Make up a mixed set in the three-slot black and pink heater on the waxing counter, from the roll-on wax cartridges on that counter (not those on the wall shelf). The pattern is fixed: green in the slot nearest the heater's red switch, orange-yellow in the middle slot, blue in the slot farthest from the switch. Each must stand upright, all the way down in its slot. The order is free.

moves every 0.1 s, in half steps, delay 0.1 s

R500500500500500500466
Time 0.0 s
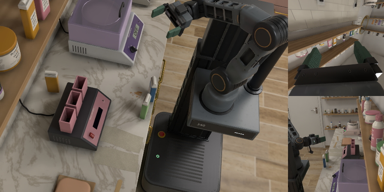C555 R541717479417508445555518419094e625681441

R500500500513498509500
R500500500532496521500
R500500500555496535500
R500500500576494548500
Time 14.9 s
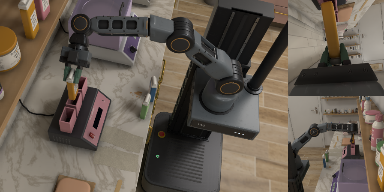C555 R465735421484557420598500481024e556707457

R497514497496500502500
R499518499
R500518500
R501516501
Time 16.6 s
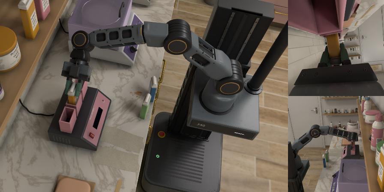C555 R464756420484556418598500481024e554710457

R500510500
hold
hold
R500500500500500500500
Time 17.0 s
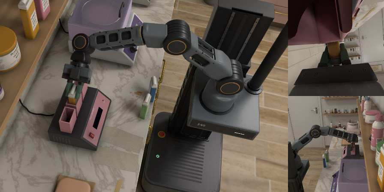C555 R464758420484556419598501481024e554711457

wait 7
R500500500500500500516
R500502500
R500504500
R500504500
hold
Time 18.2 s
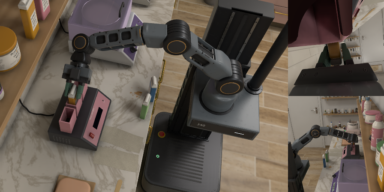C555 R464759420484556419598501481036e554711457

hold
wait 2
R501488501
R500472503
R502446507501500499500
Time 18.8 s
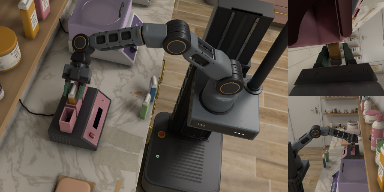C555 R465758421484556419598501481040e554710458

R503426511501500499540
R512412514504496498540
R522408515510490498540
R535420516515484498540
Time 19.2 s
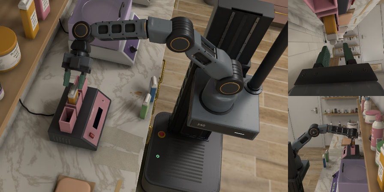C555 R467740423486558420599500483040e557706458

R549438515521480498540
R554462512524476498538
R556480508527474497500
R555496505527474500500
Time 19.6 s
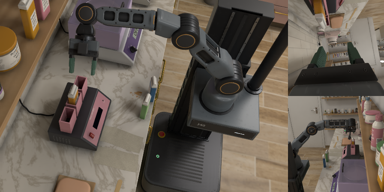C555 R477728426499571430600500499070e562702457

R555506505527474500500
R554512503526474502500
R551516504527474503500
R554520503526474505500
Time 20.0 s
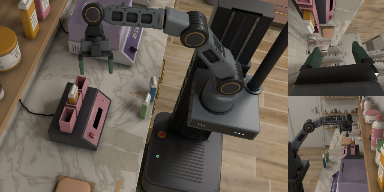C555 R489730428509584446598500518085e569695454

R554522503524476506500
R551524504526476507500
R548524504527476509500
R550524502524476509500
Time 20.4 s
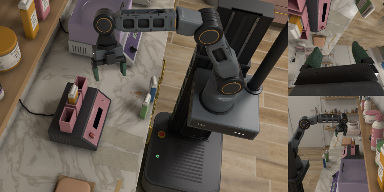C555 R501735429512593466593500536085e579689452

R551522504523476510500
R550522505525476512500
R548522504525476512500
R547522502523476513500
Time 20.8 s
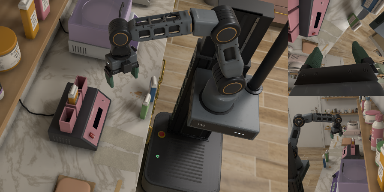C555 R511740430509598484586501551085e588685450

R547522502522476515500
R547522502520476516500
R547522502519476518500
R547520502518476516500
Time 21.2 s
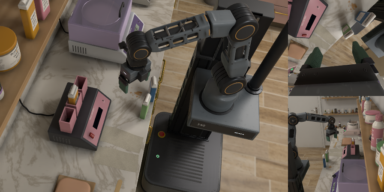C555 R521745430498600502575500566085e601681451

R547520502518476516500
R543522501518476519500
R543524501516476521500
R540524501515476522500
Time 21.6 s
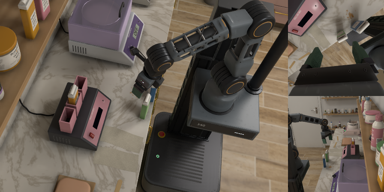C555 R532751431480597515560500580085e618679455

R537526501514476521500
R533530503514476521500
R527532503512476522500
R517536505509478522500
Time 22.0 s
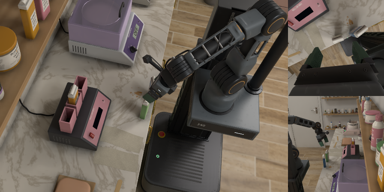C555 R539756432463591519546500589085e625680460

R505538507506482520500
R493534505506486514500
R490524502505492507500
R493514502500496503500
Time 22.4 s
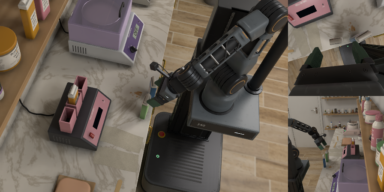C555 R540765433447583518532499595085e627680461

hold
hold
hold
R497508500
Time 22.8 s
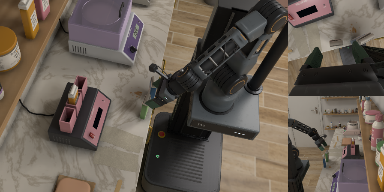C555 R540766433446583517531500595085e627680461

R494518503500500500484
R486532506
R479542508
R478548507
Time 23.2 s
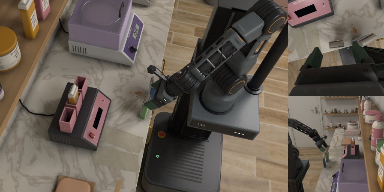C555 R537771434446583517531500595081e621679457

R480544506
R486532506
R490520505500500500460
R496510502500500500460
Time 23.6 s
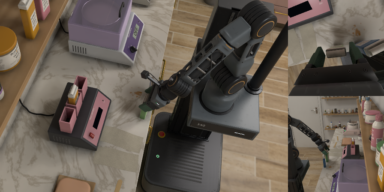C555 R534779435447583517531500595069e614679453

R497504500500500500460
R500502500500500500460
R500502500500500500490
R500502500500500500490
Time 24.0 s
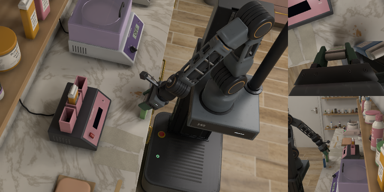C555 R533781435446583517531500595050e612679453

R500502500500500500490
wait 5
R500488500
R499472499
R490448493
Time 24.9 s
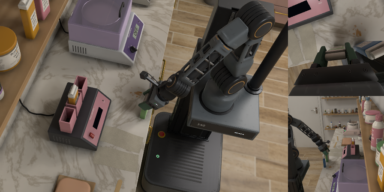C555 R533779435447583517531500595050e614679454

R478432485
R455430469500498500500
R434438456500496500500
R424444449500494500500
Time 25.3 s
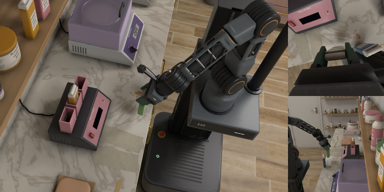C555 R526765430446583517530500595050e614679454

R424448449501494501500
R426450451501496501500
R423450448499496501500
R423448448499494501500
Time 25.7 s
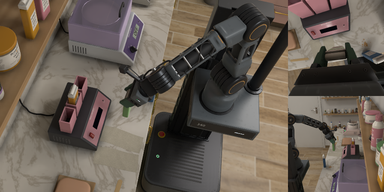C555 R509753419446583515527499596050e603681447

R424448452
R422452455500496500500
R419460461500494500500
R415464471
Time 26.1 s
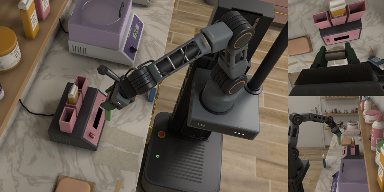C555 R494743409446583514524499597050e593684442

R414472481500496503500
R415480489
R416486496499498501500
R422494505499498501500
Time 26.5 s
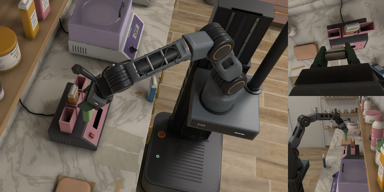C555 R476737404446583512521499598050e578692435

R430498509
R447498508500498503500
R465500506
R485500505
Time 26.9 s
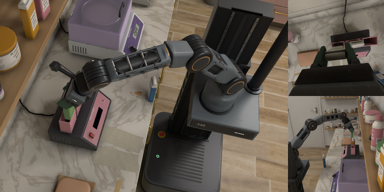C555 R460736405445583511519500598050e563705432

hold
hold
hold
R503504500
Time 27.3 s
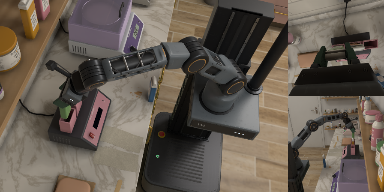C555 R458736406445583511519500598050e563705432

R506512500
R504514498
R501514499
hold
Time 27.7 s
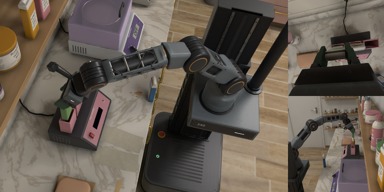C555 R459739405444582511519500598050e564704432

R501502501
hold
hold
R500510500
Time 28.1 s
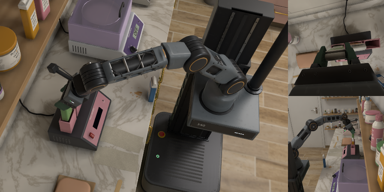C555 R459740406445582511519500598050e564704433

R501524499
R503544500
R501556501
R501560501
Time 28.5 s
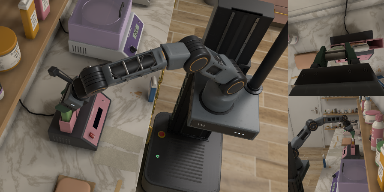C555 R459747405445582511519500598050e564704432

R500552500
R501540499
R503524500
R501510501
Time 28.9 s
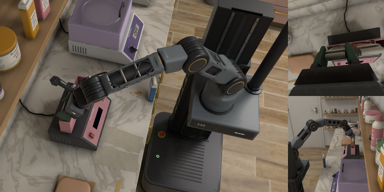C555 R459757405445582511519500598050e563705432

hold
hold
R500500500500500500500
hold
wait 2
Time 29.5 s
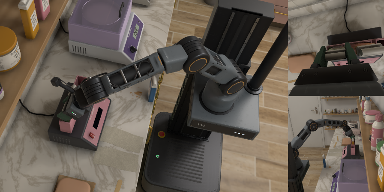C555 R459757406444582511519500598050e564704432

R500502500500500500510
R500504500501500499509
R500506500
hold
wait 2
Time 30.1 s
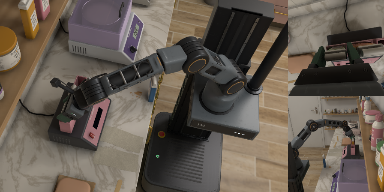C555 R459758406445583511519500598059e563705432

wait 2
R507490498
R514478497
R529458495
R542444495499500499527
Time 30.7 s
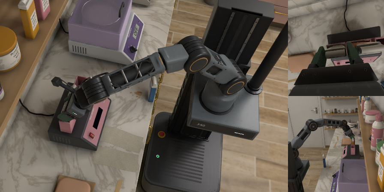C555 R462755405445583511519500598059e567701433

R563450512499496499500
R576468532500492497500
R584484547500490497500
R586498552500490497500
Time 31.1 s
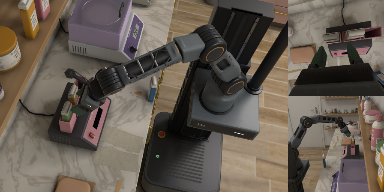C555 R476745409445583508515500599065e582689440

R586504554500490494500
R587504556500488494500
R584504556498488496500
R584502553500490497500
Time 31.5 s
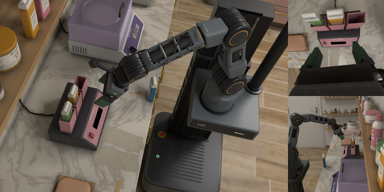C555 R495746422446584503506500600086e600681449

R586502554501490496500
R586504554500488494500
R584504556500488494500
R584502556501488496500
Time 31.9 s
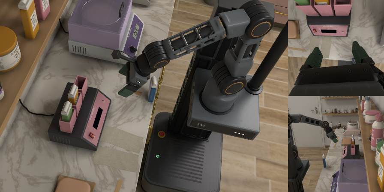C555 R514747434448586498497500600086e620679456

R586502554501490496500
R586502554500490494500
R586502557500488494500
R584502556501488496500
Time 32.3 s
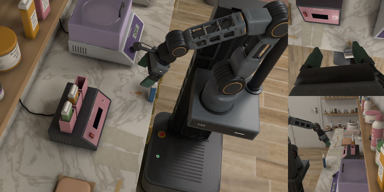C555 R531748445451587495490500600086e635681457

R579502551500490497500
R568502544500492497500
R547502532501494496500
R528502520501496499500
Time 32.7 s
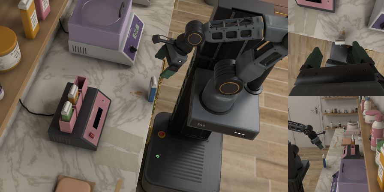C555 R549749457453588491482500598086e655689449

R512500511501498499500
hold
hold
hold
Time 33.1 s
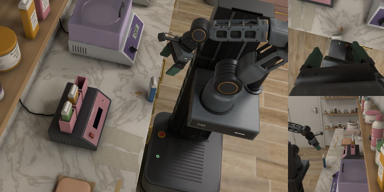C555 R552749459454588491480500598086e656690447

R500500500
R500510500e500508500
R499524499e500524500
R500538500e500538500
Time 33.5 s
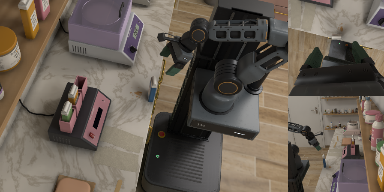C555 R552751459454588491480500598086e656692447

R500548500e499542499
R500552500e497540500
R500544500e500540500
R500540500e501540499
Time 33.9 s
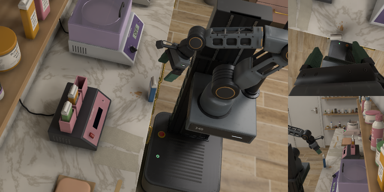C555 R552760459454588491480500598086e655699447

R500538500e501540499
R500536500e501540499
R500528500e503542500
Re501528499
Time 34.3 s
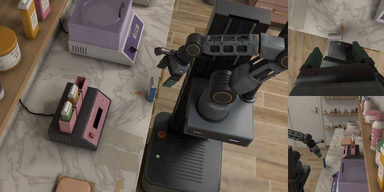C555 R552769459454588491480500598086e655708447

hold
hold
hold
hold
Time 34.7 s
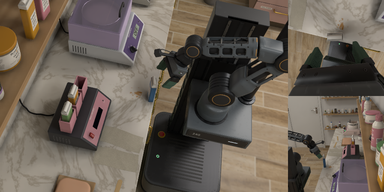C555 R552770459454588491480500598086e656712447

R494508497
R487514496500500500484
R477526495
R470534494
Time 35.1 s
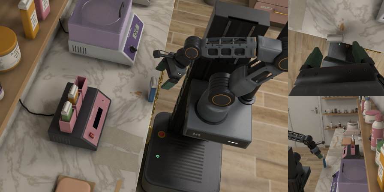C555 R550772458454588491480500598086e654711448

R464538494
R464534494
R473526494
R484516496499502501460
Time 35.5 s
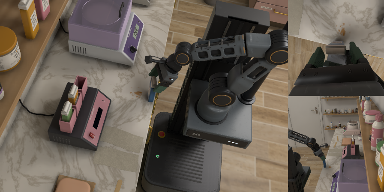C555 R542780457454589491480500598070e641705452

R493506499499502501460
R496502499500500500460
R497502500500500500460
R500502500500500500490
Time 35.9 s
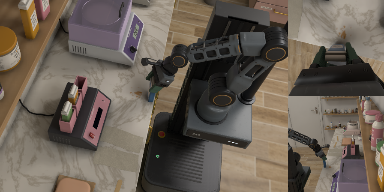C555 R540782456454588491481500598052e640704452

R500502500500500500490
R500502500501500501490
hold
hold
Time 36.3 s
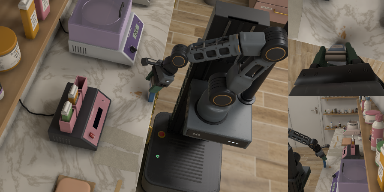C555 R540782456454588491481500598052e640704452

hold
hold
R500488500
R497472500
R486448498500502500500
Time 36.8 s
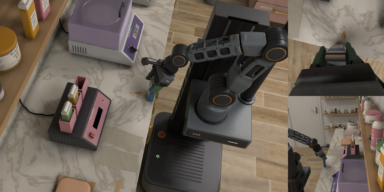C555 R540780456454588491481500598052e641705452

R472430496
R446430491500506500500
R423438486500510500500
R409444484500510500500
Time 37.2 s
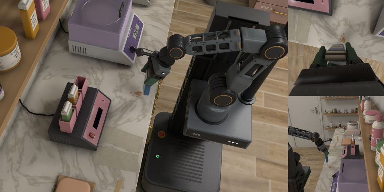C555 R532766455454588493485500599052e638704453

R407448483500510500500
R410450483500510500500
R410448483500510503500
R409448484500510503500
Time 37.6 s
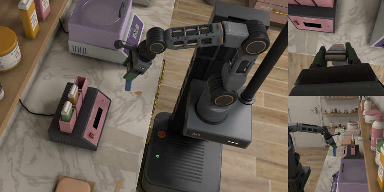C555 R511753451454589497493500600052e620701455

R410448485500510500500
R409450484500510500500
R410454483500510503500
R412460484500508503500
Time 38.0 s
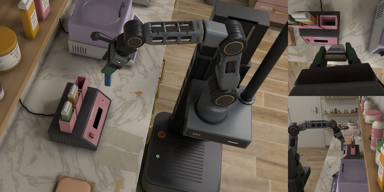C555 R489741446454589501502500600052e595704453

R413466485500508503500
R417480484500508503500
R424490485501506501500
R443498491
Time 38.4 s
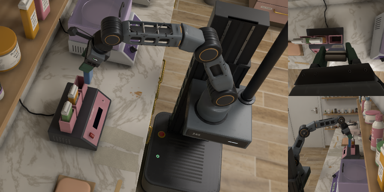C555 R473736443454588504507500600052e580710451

R464504494499502501500
hold
R497500497
hold
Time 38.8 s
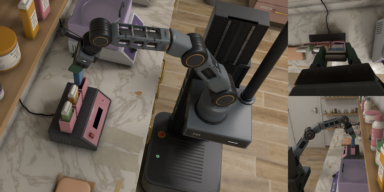C555 R466737442453588504508500600052e569717449

hold
R500502500500498500500
R501508501500496500500
R501512501
